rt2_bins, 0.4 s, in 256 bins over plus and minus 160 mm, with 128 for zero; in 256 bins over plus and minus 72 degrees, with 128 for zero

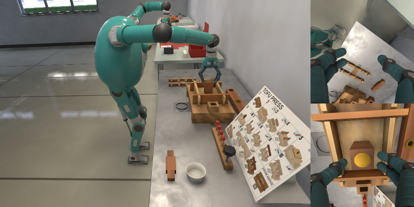R 556 -324 930, 2 1 -100, 100 -1 2, 57, tips 0 -38 145, 12 37 146, -12 36 147. L 310 332 1068, 0 0 -100, 86 51 0, 60, tips 0 39 146, 12 -38 147, -12 -38 147. Base. Camera 290 -1419 1418, -6 86 -51, 100 4 -5

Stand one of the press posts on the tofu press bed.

0 105 82 132 122 127 128 135 128 128 128 128 128 128 128 129 128 128 128 128 128 128 128 132 128 128 128 128 128 128 128 128 128 128 128 128
